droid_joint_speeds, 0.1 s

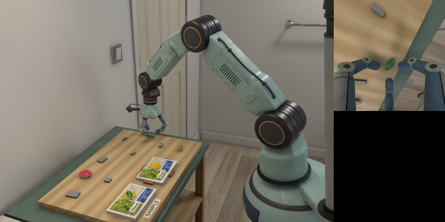R joints 49 35 93 9 41 73, 343 -428 46, 3 -8 -100, -61 -79 4, 43, tips 0 -30 132, 25 15 132, -26 14 132. Torso joints 214. Base. Camera 390 851 683, -9 -92 -39, -99 11 -3

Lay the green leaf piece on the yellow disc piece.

[0.04, 0.14, -0.18, 0.04, 0.19, -0.02, 0.70, 0.000, 0.000, 0.000, 0.000, 0.000, 0.000, 0.000, 0.000, 0.000, 0.000, 0.000, 0.000, 0.00]
